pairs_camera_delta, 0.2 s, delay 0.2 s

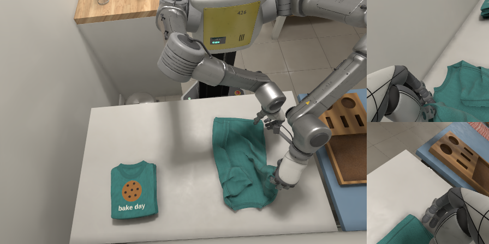R 339 0 934, -27 45 85, 96 4 28, 39, tips 14 23 134, 25 78 135, 6 78 135, -11 79 131. L 334 193 777, 12 36 92, 38 -88 30, 0, tips 19 -50 131, 25 -63 136, 6 -60 134, -11 -55 131. Base. Camera 938, -8 -44 -89

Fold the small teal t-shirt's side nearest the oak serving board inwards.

R: position x=+19 y=+23 z=+16 rotation rx=-0.4 ry=-3.4 rz=+1.7 grip=-1 thumb thumb_x=+0 thumb_y=+0 thumb_z=+0 | L: position x=+0 y=+0 z=+0 rotation rx=+3.0 ry=+5.4 rz=+8.6 thumb thumb_x=+4 thumb_y=-33 thumb_z=-20 index index_x=-4 index_y=+28 index_z=-13 middle middle_x=+0 middle_y=+13 middle_z=-6 ring ring_x=+0 ring_y=+0 ring_z=+0 | base forward=+0 left=+0 turn_left=+0.0
